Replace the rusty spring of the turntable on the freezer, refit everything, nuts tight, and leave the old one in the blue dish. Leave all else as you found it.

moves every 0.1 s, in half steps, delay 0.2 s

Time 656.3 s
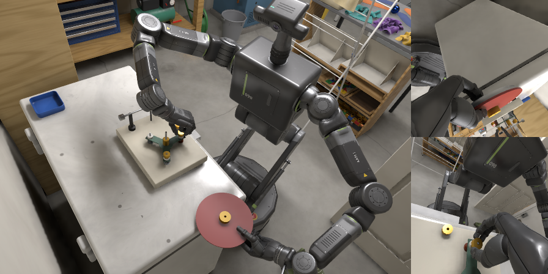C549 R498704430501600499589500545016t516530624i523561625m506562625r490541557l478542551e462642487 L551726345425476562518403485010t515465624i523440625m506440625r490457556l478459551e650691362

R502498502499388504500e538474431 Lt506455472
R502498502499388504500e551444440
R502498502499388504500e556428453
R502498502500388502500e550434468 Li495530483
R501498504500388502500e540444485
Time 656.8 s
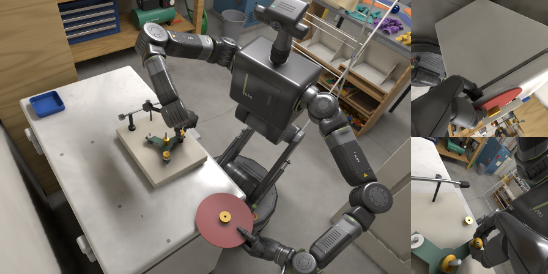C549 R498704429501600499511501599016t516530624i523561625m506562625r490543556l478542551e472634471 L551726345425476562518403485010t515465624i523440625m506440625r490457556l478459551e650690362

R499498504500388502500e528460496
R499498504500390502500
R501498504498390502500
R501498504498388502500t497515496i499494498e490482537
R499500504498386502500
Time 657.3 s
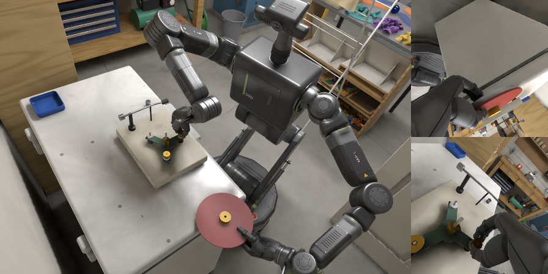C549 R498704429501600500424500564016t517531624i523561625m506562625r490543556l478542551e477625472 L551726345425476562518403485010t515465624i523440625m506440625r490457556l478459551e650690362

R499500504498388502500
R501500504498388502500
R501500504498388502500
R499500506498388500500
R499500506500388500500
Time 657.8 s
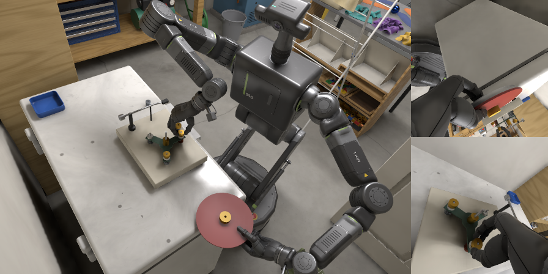C549 R498704429500600500402500480016t516530624i523561625m506562625r490543556l478542551e471625485 L551726345425476562518403485010t515465624i523440625m506440625r490457556l478459551e650690362

R501500506498388500500
R499500504498396502500e481546611
R499500504498408502500
R499500504498420500500
R499500504498450500500
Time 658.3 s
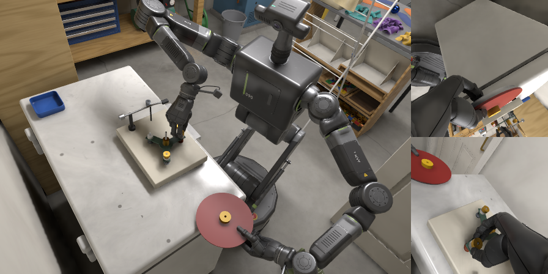C549 R498704429500600501461501408016t516531624i523561625m506563625r490543556l478542551e461636514 L551726346425476562518403485010t515465624i523440625m506440625r490457556l478459551e650691362

R499500504498478500500
hold
hold
hold
hold
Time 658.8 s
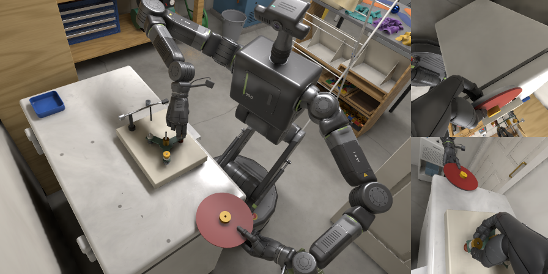C549 R498704429500600500498500400016t515531624i523561625m506563625r490543556l478542551e461640522 L551726345425476562518403485010t515465624i523440625m506440625r490457556l478459551e650691362

hold
Ri500495498m499492496
hold
hold
hold
R500498502498500500500
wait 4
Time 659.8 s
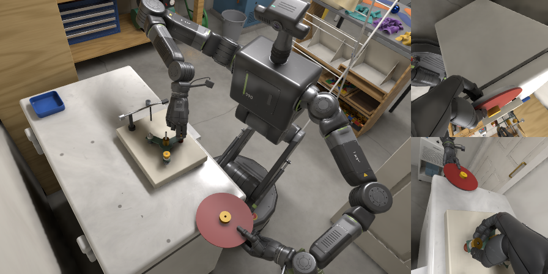C549 R498704430500600500498500400016t515531624i524561624m506563624r490543556l478542551e461640522 L551726345425476562518403485010t515465624i523440625m506440625r490457556l478459551e650691362

R499498504500508500500t498512497i499497500m500493498
R499496504500520500500t499504499i500499500m500497499e502488492
R500498502498542500500t500499500i500500499m500500499
R500498502498566500500t500498500i500501499m500501499
R502498502500590500500t500498500i500502500m500502500
R502498502500604500500t501498500i500502500m500503500
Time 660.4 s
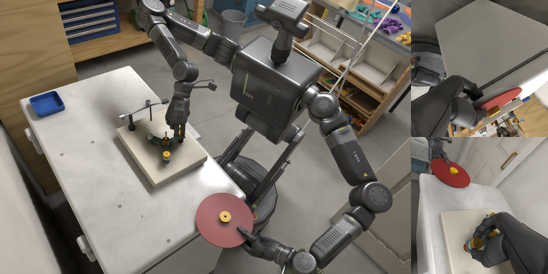C549 R498704430500600500477500403018t515529625i525562625m506563624r490543556l478542551e461638520 L551726345425476562518403485010t515465624i523440625m506440625r490457556l478459551e650690362

R502498502500608502500t501498500i500502500m500502500
R502498502500610502500i500501500e540456372
R502498502500612500500t500499500m500500501r500499502l500499501
R501496504500612500500i499501501m500501501r500498504l500498504
R501498504502612500500i499502501r500497505l501497504e543484411
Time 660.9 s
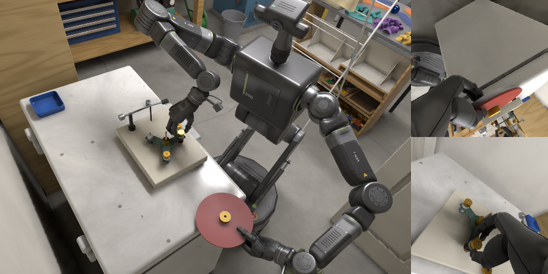C549 R498704429500600499408500460024t516527625i525565625m506566624r490543556l478542551e466629494 L551726345425476562518403485010t515465624i523440625m506440625r490457556l478459551e650690362

R499500504502610500500r500499506l501499505e543482428
R499498504502610500500m501501500e548472443
R501498504500610500500r500500504l500500503e536484457
R502496502500612500500
R500498502500612500500r500500502l500500502e505514479
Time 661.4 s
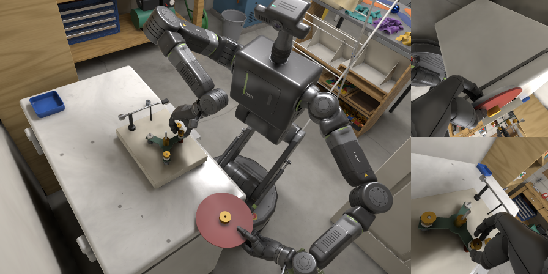C549 R498704430500600500416500555026t515526625i524567626m506567625r490541563l479540557e477624473 L551726345425476562518403485010t515465624i523440625m506440625r490457556l478459551e650690362

R497498503500608500500r500500501
R499500504498610500500
R501500504498610498500
R501498504500608498500
R499498504500610500500
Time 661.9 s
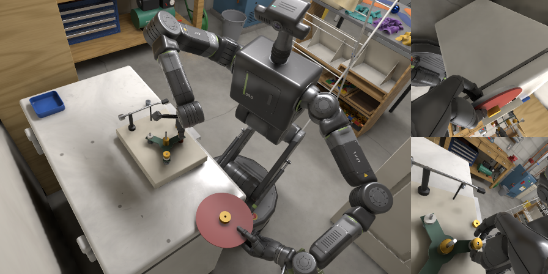C549 R498704429500600499510501599026t515526625i524567626m507567625r490540566l478539559e476627471 L551726345425476562518403485010t515465624i523440625m506440625r490457556l478459551e650690362

R499498504500610500500
R499498504498610500500
R501498504498610500500e459520583
R501496504500610500500
R499498504500610498500e465526599
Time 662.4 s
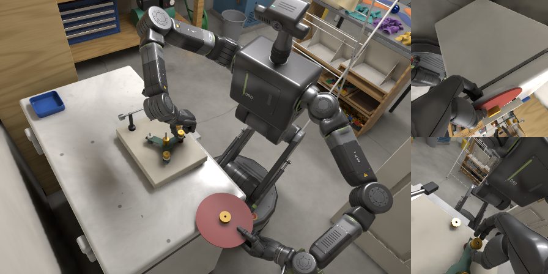C549 R498704429500600500584501555026t515526625i524567626m507567625r490540566l479539559e470629482 L551726345425476562518403485010t515465624i523440625m506440625r490457556l478459551e650690362

R500498502500608500500
R501498504500610500500e483518603
R501496504498610500500e494510599
R501498504498606500500
R502498502498588500500
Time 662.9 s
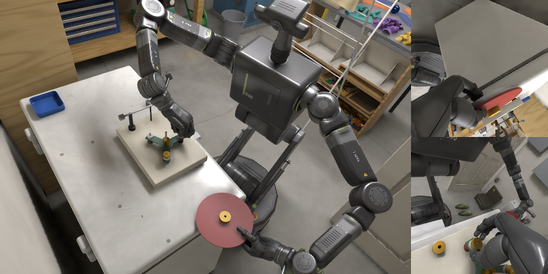C549 R498704429500600500591501460026t515526625i524567626m507567625r490540566l479539559e462633506 L551726345425476562518403485010t515465624i523440625m506440625r490457556l478459551e650690362

R502494500498566500500
R502496500500554500500 Lm498526484
R500498502500552500500e533446499
R500498502500536500500e518470500
hold
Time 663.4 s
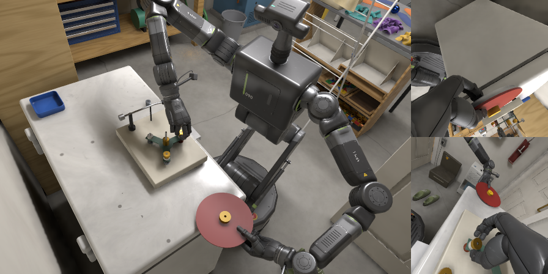C549 R498704429500600500546500411026t515526625i524567626m507567625r490540566l479539559e468623518 L551726346425476562518403485010t515465624i523440625m506440625r490457556l478459551e650691362

R499500504500504500500
hold
hold
hold
hold
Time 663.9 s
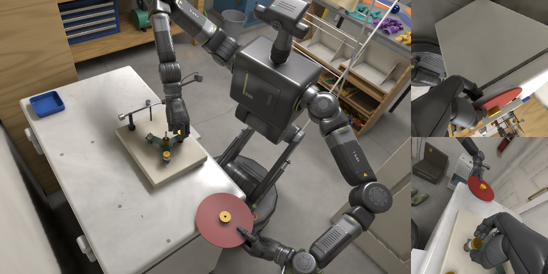C549 R498704429500600500535500406026t515526625i524567626m507567625r490540566l479539559e471619518 L551726345425476562518403485010t515465624i523440625m506440625r490457556l478459551e650690362

R502498502500492500500t500506500i500494500m500496500
R502498502500480500500
R499498504500458500500i500494500m500496501 Lt507455472
R499498504500434500500t499500499i500496499m500496500
R500498502500412500500t499504499i499497499m500499499
R500498502500396500500t500509498i499496499m499497498r500500499l500500499 Lt506455472
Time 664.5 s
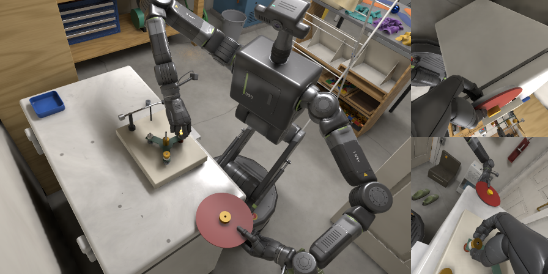C549 R498704430499600500560500420019t516529625i524562626m507564626r490540566l479539559e464630519 L551726346425476562518403485010t515465624i523440625m506440625r490457556l478459551e650690362

R500498502498388500500t500513497i499494498m499496498r500500497l501500497
R500498502498388500500
R502498502500390500500t500512497i499492498m500495498r500500497e504512400
R502498502500390500500r500500497l500500498
R502498502500388500500l500500498
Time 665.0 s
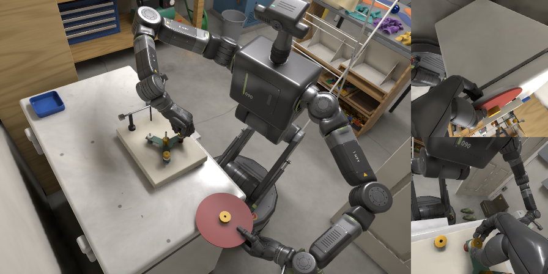C549 R498704430500600499600500503017t516531625i524562626m506563625r490540563l479539557e460641500 L551726345425476562518403485010t515465624i523440625m506440625r490457556l478459551e650690362

R502498502500388502500i498494498m500495498r500500497l500501498
R502498502500390502500e529494416
R502498502500390502500t500513496i499494498r500501497l500501498
R502498502499390504500e541464436
R502498502499388504500e551438446
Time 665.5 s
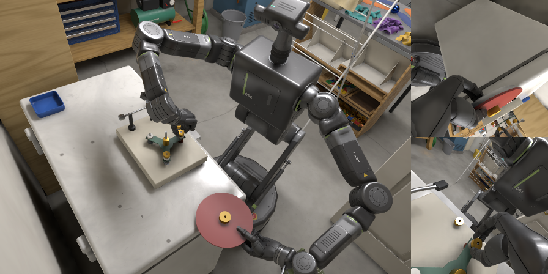C549 R498704429501600499560500580017t516530625i523561626m506563625r490540559l479540554e464642481 L551726345425476562518403485010t515465624i523440625m506440625r490457556l478459551e650690362

R502498502499388504500t499512496r499501498l500501498e554428459
R501498504499388504500e549436472
R501498504500388502500e540446487
R499498504500388502500r500502499
R499498504500390502500
